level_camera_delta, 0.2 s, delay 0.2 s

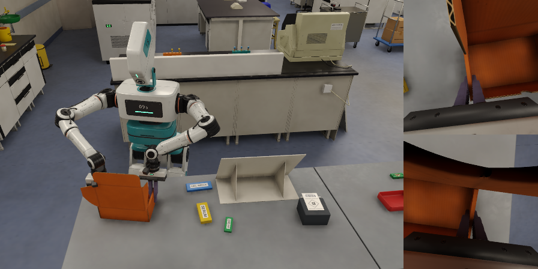R -476 1128 1092, 0 100 0, -100 0 9, 9. L -238 1128 1109, -3 97 -26, -100 0 10, 9. Base. Camera 1164, 0 55 83, 100 -1 0

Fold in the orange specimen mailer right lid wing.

R500501499500500500513 L500503500500500500497 B500500500
